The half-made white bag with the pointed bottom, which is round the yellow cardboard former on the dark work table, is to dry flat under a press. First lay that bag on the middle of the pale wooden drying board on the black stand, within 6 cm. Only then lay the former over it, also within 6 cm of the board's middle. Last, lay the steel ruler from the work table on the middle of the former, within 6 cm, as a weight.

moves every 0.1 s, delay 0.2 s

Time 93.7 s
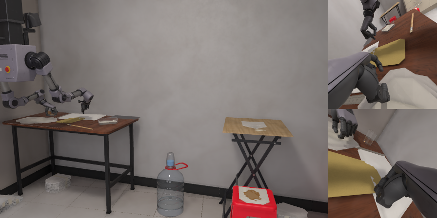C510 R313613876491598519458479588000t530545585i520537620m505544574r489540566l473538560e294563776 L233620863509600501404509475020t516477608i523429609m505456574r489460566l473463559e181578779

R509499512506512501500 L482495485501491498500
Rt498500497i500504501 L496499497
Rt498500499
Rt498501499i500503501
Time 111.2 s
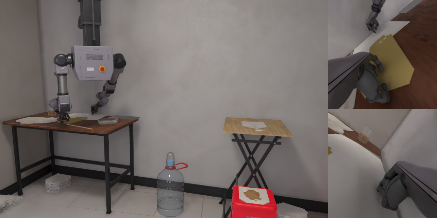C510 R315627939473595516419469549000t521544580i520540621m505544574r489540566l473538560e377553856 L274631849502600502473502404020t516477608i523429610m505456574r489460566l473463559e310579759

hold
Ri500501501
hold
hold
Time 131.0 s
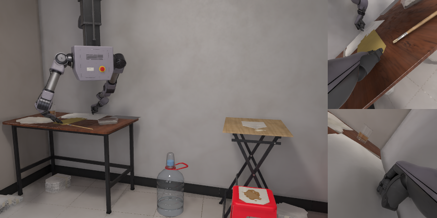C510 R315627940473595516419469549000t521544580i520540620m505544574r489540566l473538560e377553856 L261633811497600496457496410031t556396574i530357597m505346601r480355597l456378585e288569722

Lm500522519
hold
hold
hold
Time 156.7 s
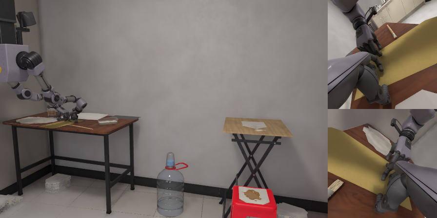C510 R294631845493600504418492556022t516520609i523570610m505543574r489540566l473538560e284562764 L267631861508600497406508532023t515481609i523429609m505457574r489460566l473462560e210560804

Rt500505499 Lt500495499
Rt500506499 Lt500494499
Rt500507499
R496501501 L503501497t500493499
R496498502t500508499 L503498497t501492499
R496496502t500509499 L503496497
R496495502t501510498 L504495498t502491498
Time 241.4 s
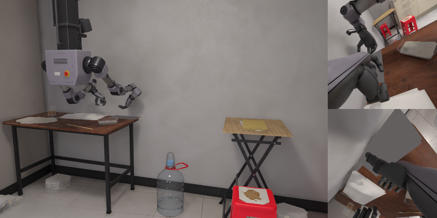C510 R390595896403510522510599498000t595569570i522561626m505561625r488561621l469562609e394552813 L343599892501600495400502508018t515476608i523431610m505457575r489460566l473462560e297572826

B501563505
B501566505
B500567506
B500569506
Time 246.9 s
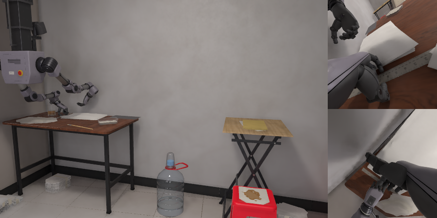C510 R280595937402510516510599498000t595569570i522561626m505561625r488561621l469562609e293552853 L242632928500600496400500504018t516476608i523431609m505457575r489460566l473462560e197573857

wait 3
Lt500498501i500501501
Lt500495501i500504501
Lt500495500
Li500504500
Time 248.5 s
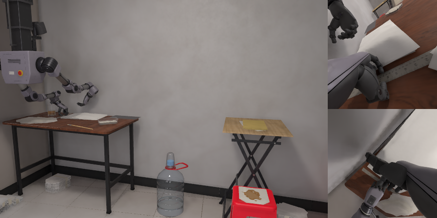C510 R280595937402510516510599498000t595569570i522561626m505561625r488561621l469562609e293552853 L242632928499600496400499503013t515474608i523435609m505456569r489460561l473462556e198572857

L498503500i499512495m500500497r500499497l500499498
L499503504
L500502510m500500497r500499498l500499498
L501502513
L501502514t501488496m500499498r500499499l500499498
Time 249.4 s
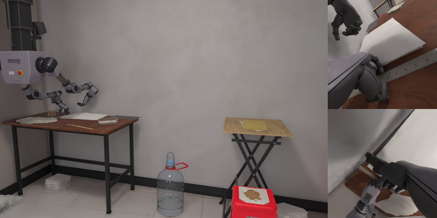C510 R280595937402510516510599498000t595569570i522561626m505561625r488561621l469562609e293552853 L243632934498600496400499504013t515474608i522436609m505455563r488458556l472460551e199567866

L501502513
L501502511
L500502507
hold
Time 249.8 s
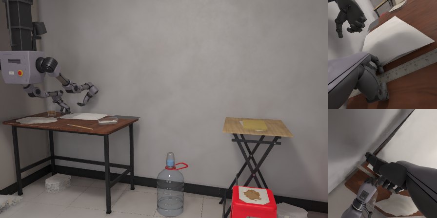C510 R280595937402510516510599498000t595569570i522561626m505561625r488561621l469562609e293552853 L244632940498600496400499504013t515474608i522436609m505455563r488458556l472460551e199561873

hold
L500502502
L501501500
L501499498
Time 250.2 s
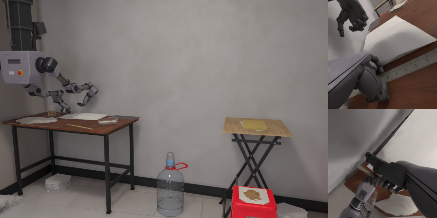C510 R280595937402510516510599498000t595569570i522561626m505561625r488561621l469562609e293552853 L244632940498600496400499504013t515474608i522436609m505455563r488458556l472460551e199561873

L503498497
L504496497
L503495498
L502494499
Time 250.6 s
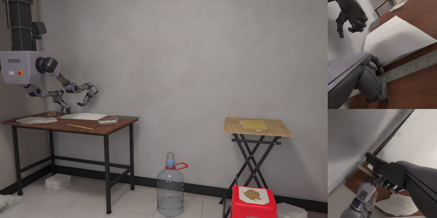C510 R280595937402510516510599498000t595569570i522561626m505561625r488561621l469562609e293552853 L245631939498600496400498504013t514474608i522436609m505455563r488458556l472460551e200562871

L502494499
L501494499
L501493499
L501493499
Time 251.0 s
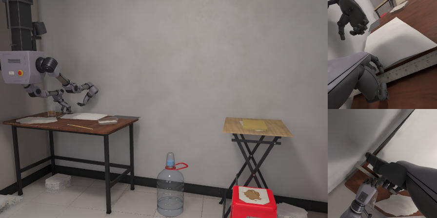C510 R280595937402510516510599498000t595569570i522561626m505561625r488561621l469562609e293552853 L246628939498600496400498504013t514474608i522436609m505455563r488458556l472460551e200563870

L501494499
L501493499
L503486498
L504480497
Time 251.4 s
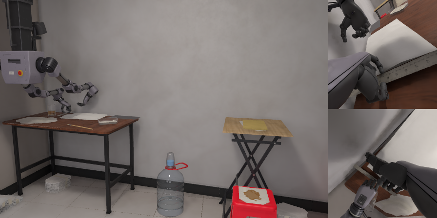C510 R280595937402510516510599498000t595569570i522561626m505561625r488561621l469562609e293552853 L246625938498600496400498504013t514474608i522436609m505455563r488458556l472460551e201564869

L505477498
L505476498
L505475498
L505476498
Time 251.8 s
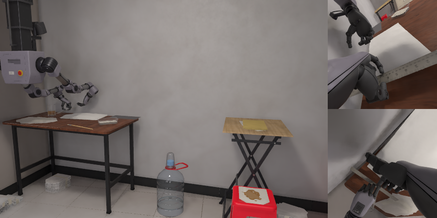C510 R280595937402510516510599498000t595569570i522561626m505561625r488561621l469562609e293552853 L248616937498600496400498503013t514474608i522436609m505455563r488458556l472460551e203564866

L505476498
L505478498
L503486499
hold
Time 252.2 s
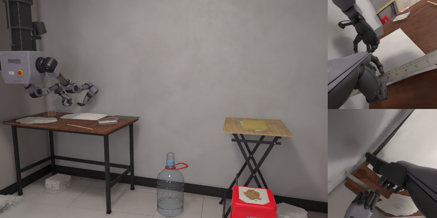C510 R280595937402510516510599498000t595569570i522561626m505561625r488561621l469562609e293552853 L250605936498600496400498503013t514474608i522436609m505455563r488458556l472460551e206563866

L500500500
hold
hold
hold
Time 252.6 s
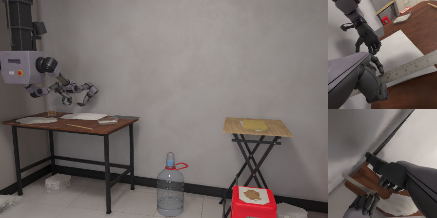C510 R280595937402510516510599498000t595569570i522561626m505561625r488561621l469562609e293552853 L251604936498600496400498504013t514474608i522436609m505455563r488458556l472460551e206563866

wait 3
R493503494500498501500t499494508i500504499m500505500r501488491l502489495
R486507488500497501500t489480527i500505499r501475462l505473472
R482510486500496501500t470470541r501481450l504479453
R483509486500496502500t447469541r500496462l501492464
R484508487500496502500t433478526m500501500r499503484l499501484
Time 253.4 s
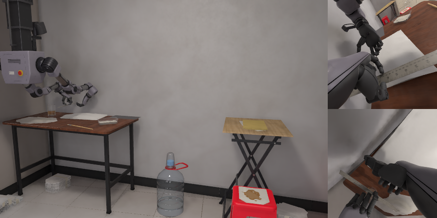C510 R276597934401510513509600499000t589555590i522565625m505565625r489539594l473539589e290557850 L251604936498600496400498504013t514474608i522436609m505455563r488458556l472460551e206563866

R484508487500496501500r500502495l500500496
R484509486500496501500l500501496
R483509486500496502500t493499500
R483508487500496502500
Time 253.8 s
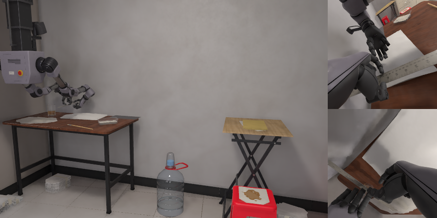C510 R269601927401508507508600499023t519528624i522566625m505566625r489540567l473537562e285562846 L251604936498600496400498504013t514474608i522436609m505455563r488458556l472460551e206563866

R484508487500496501500
R491505492t499500500
R497501498500499501500
hold
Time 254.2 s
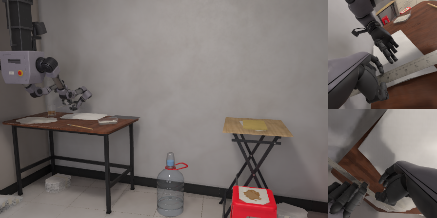C510 R262604921400506502506600500024t516527624i522566625m505567625r489540566l473538559e281566842 L251604936498600496400498504013t514474608i522436609m505455563r488458556l472460551e206563866

hold
hold
hold
R493500500
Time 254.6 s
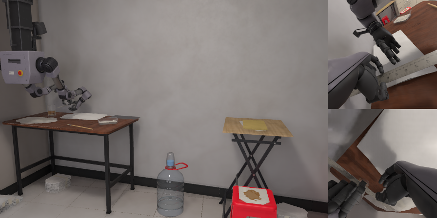C510 R262604921400505501505600500024t515527624i522566625m505567625r489540566l473538559e281566842 L251604936498600496400498504013t514474608i522436609m505455563r488458556l472460551e206563866

R485500500
R481501500
R482501500500500499500
R484500501
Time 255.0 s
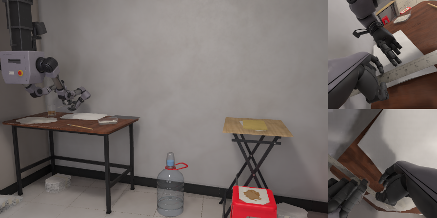C510 R258604921400505501505600500024t515527624i522566625m505567625r489540566l473538559e277566842 L251604936498600496400498504013t514474608i522436609m505455563r488458556l472460551e206563866

R485500501501500500500
R488500500
R492500499
R495500500
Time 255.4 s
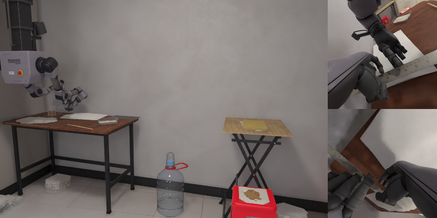C510 R251604921400506501506600501024t515527624i522566625m505567625r489540566l473538559e272567841 L251604936498600496400498504013t514474608i522436609m505455563r488458556l472460551e206563866

hold
hold
hold
hold
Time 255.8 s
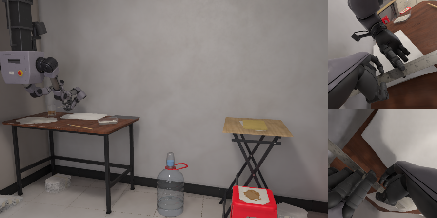C510 R249604921400505501505600501024t515527624i522566625m505567625r489540566l473538559e271567841 L251604936498600496400498504013t514474608i522436609m505455563r488458556l472460551e206563866

hold
R500499500t500503500i500498500m500497500
R500498500t500504500i500497500m500496500
R500498500t500504500i500497500m500496500
Rt500504500i500497500m500495500
Rt500503500i500497500m500495500
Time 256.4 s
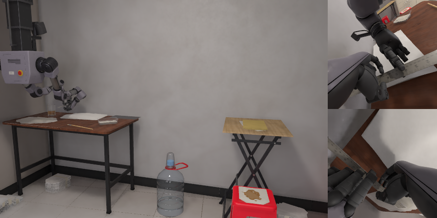C510 R249604921400506501506600501017t515531624i522564625m505563625r489540566l473538559e271567841 L251604936498600496400498504013t514474608i522436609m505455563r488458556l472460551e206563866

Rt500503500i500497500m500495500
Rt500503500i500496500m500495500
Rt500504500m500495500
Rt500504500i500496500m500495500
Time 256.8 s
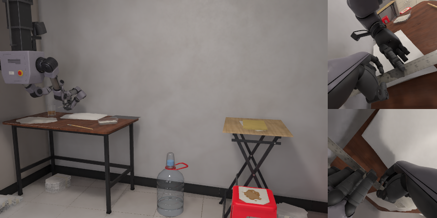C510 R249604921400505501505600501008t515535624i522560625m505557625r489540566l473538559e271567841 L251604936498600496400498504013t514474608i522436609m505455563r488458556l472460551e206563866

Rt500504500i500496500m500496500
Rt500504500i500496500m500497500
Rt500499500i500496500m500499500
Ri500496500
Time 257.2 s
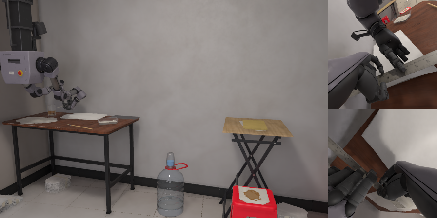C510 R249604921400505501505600501000t515538625i521555625m505552626r489540566l473538559e271567841 L251604936498600496400498504013t514474608i522436609m505455563r488458556l472460551e206563866

Rt501506498i500499499m500496498r500500499
Rt501512496i500498498m500494497r500500497l500500498
Rt502516495i500496498m500493496
Rt501514495m500492496r500500497l500500498
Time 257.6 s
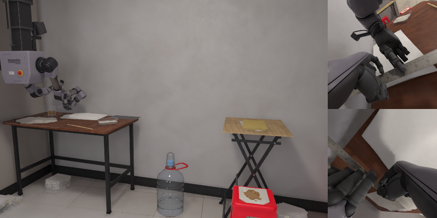C510 R249604921400505501505600501000t515539624i521552624m505551626r489540565l473538559e271567841 L251604936498600496400498504013t514474608i522436609m505455563r488458556l472460551e206563866

Rr500500497l500500498
Rr500500497l500500498
Rt502512496r500500497l500500498
Rr500501497l500500498
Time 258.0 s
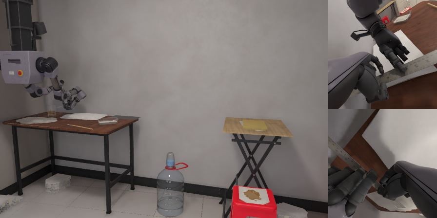C510 R249604921400505501506600501000t515540624i521552624m505552626r489540561l473538556e271567841 L251604936498600496400498504013t514474608i522436609m505455563r488458556l472460551e206563866

L500499500
R500495500r500501497l500501498e500495500 L500494500e500495500
R500487500e500487500 L500487500e500487500
R500482500e500481500 L500482501e500482500
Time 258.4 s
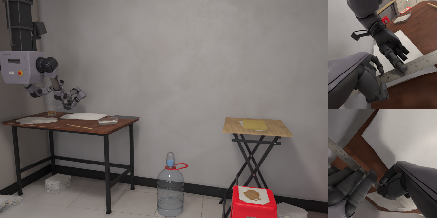C510 R249603921400505501505600501000t515540624i521552624m505551625r488541558l473538554e271566841 L251603936498600496400498504013t514474608i522436609m505455563r488458556l472460551e206562866

R500484500r500501499l500501498e500482500 L500484500e499483500
R500491500e500489500 L500490500e500490500
hold
hold
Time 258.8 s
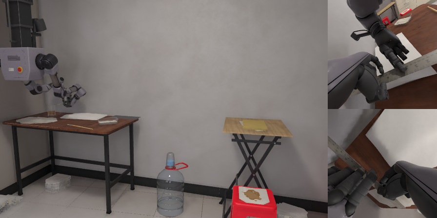C510 R249596921400506501506600501000t515540624i521552624m505551625r488542556l472540551e271560841 L251597936498600496400498504013t514474609i522436609m505455563r488458556l472460551e206556866

B500499500
B498493500
B496481499
B493468499
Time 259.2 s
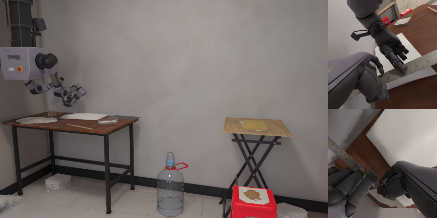C510 R249596921400505501505600501000t515540624i521552624m505551625r488543556l472540551e272560840 L251597936498600496400498504013t514474609i522436609m505455563r488458556l472460551e207556865

B491456499
B489448498
B488443498
B487440498
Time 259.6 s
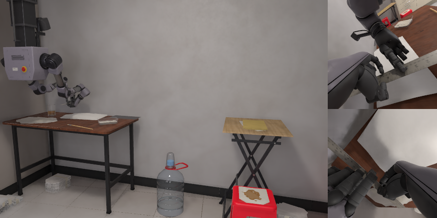C510 R266596912400506502506600501000t515540624i521552624m505551625r488543556l472540551e288560831 L268597926498600496400499504013t514474609i522436609m505455563r488458556l472460551e223556856

B487442498
B488447498
B490455499
B493467499
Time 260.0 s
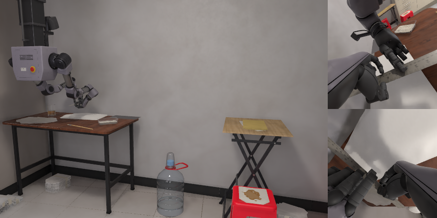C510 R290596898400506502506600501000t515540624i521552624m505551625r488543556l472540551e311560818 L292597913498600496400499505013t514474609i522436609m505455563r488458556l472460551e246556843

B496479499
B498492500
B499495500
B500490500
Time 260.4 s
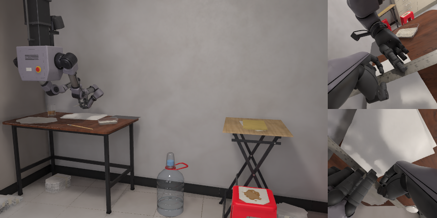C510 R300596893400506503506600501000t515540624i521552624m505551625r488543556l472540551e320560812 L302597907498600496400499505013t514474609i522436609m505455563r488458556l472460551e256556838

B500481499
B499472499
B498464499
B497458499
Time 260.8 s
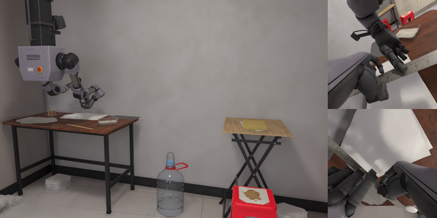C510 R306596891400505503506600501000t515540624i521552624m505551625r488543556l472540551e328560810 L308597905498600496400498505013t514474609i522436609m505455563r488458556l472460551e263556835

B497451499
B497447499
B497442498
B497438498
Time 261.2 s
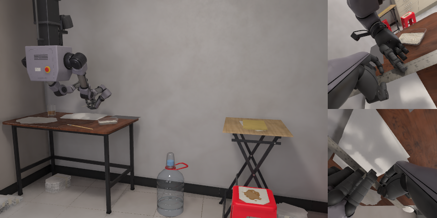C510 R326596883400506503506600501000t515540624i521552624m505551625r488543556l472540551e347560802 L328597897498600496400498505013t514474609i522436609m505455563r488458556l472460551e282556828

B497435498
B497432498
B497430498
B496429499
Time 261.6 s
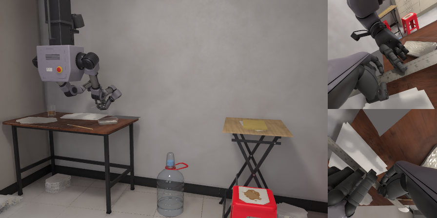C510 R353596872400506504506600501000t515540624i521552624m505551625r488543556l472540551e374560791 L356597887498600496400498506013t514474609i522436609m505455563r488458556l472460551e309556818

B496431499
B497432498
B497433498
B497437498
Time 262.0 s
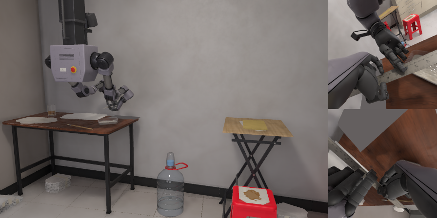C510 R382596860400505504505600501000t515540624i521552624m505551625r488543556l472540551e403560780 L385597875498600496400498506013t514474609i522436609m505455563r488458556l472460551e338556806

B497441498
B497447499
B497452499
B498459499
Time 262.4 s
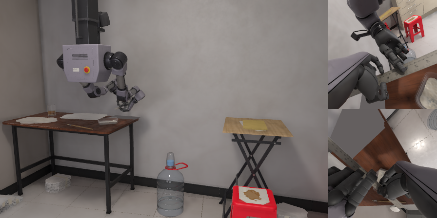C510 R408596850400506505506600500000t515540624i521552624m505551625r488543556l472540551e427560769 L410597865498600496400498507013t514474609i522436609m505455563r488458556l472460551e363556796

B499466499
B499473499
B499481499
B499489500
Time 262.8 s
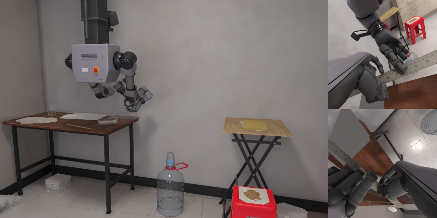C510 R423596844400506505506600500000t515540624i521552624m505551625r488543556l472540551e442560763 L425597859498600496400498507013t514474609i522436609m505455563r488458556l472460551e378556790

B500495500
B500495500
Rt501513495i500497499m500491495 B500488500
B499479499
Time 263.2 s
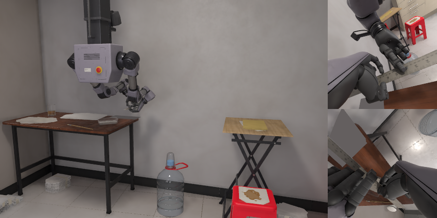C510 R425596843400505505505600501000t515540624i521552624m505551625r488543556l472540551e445560762 L428597858498600496400498507013t514474609i522436609m505455563r488458556l472460551e381556789

B499471499
B499463499
B499457499
B499451498
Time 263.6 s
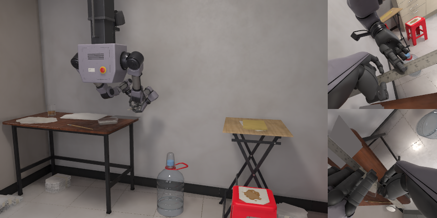C510 R437596839400505505506600500000t515540624i521552625m505551625r488543556l472540551e456560758 L439597853498600496400498507013t514474609i522436609m505455563r488458556l472460551e392556785

B499445498
B498441498
B498438498
B498435498
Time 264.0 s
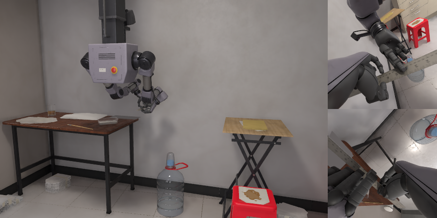C510 R460596830400505506506600501000t515540624i521552625m505551625r488543556l472540551e479560749 L462597845498600496400498508013t514474609i522436609m505455563r488458556l472460551e415556776

B499432498
B499431498
B498429498
B498430498
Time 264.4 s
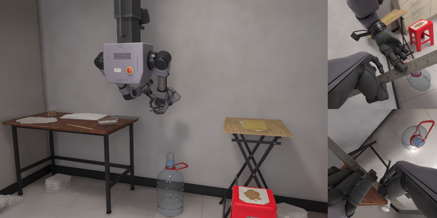C510 R488596819400505506506600500000t515540624i521552625m505551625r488543556l472540551e507560738 L491597834498600496400498509013t514474609i522436609m505455563r488458556l472460551e443556766

B498432498
B498434498
B498437498
B499442498
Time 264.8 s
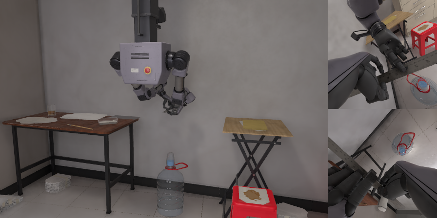C510 R517596807400506507506600500000t515540624i521552625m505551625r488543556l472540551e535560726 L520597822498600496400498509013t514474609i522436609m505455563r488458556l472460551e471556754

B499447498
B499451499
B499458499
B499465499
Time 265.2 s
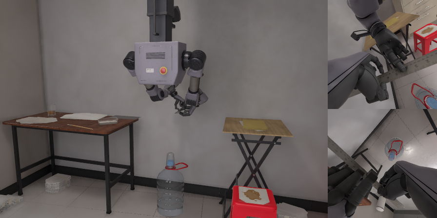C510 R541596798400506507506600500000t515540624i521552625m505551625r488543556l472540551e558560716 L544597812498600496400498510013t514474609i522436609m505455563r488458556l472460551e494556745

B499471499
B499478499
B500487499
B500495500
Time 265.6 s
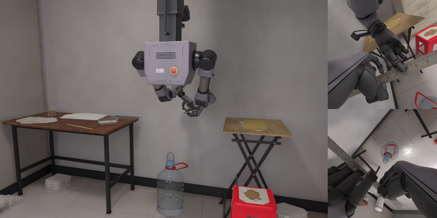C510 R554596792400506508506600500000t515540624i521552625m505551625r488543556l472540551e570560711 L556597807498600496401498510013t514474609i522436609m505455563r488458556l472460551e507556740

B500496500
B500490500
B500481499
B500473499
